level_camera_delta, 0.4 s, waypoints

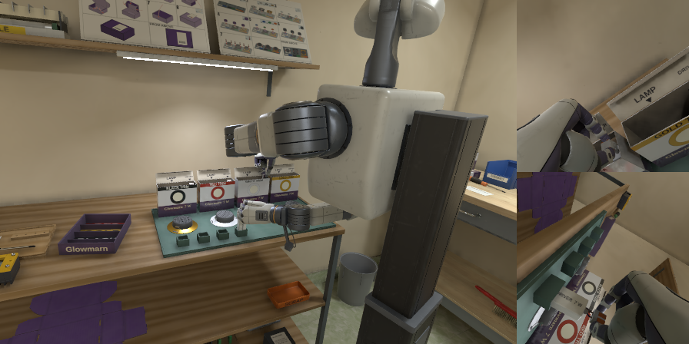R -20 457 953, -42 19 89, -90 0 -43, 4, tips 16 33 124, 17 59 126, 6 45 63, -10 43 56, -22 42 51. L 59 415 1263, -8 99 10, 49 12 -86, 0, tips 16 -35 124, 17 -57 126, 7 -45 63, -10 -43 56, -22 -41 51. Camera 564, 2 31 95, 100 -7 0

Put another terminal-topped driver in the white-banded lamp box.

R500499500500500500506t500495500i499505500m500500500r500500500l500500500 L500497499500500500506t500505500i499495500m500500500r500500500l501501501
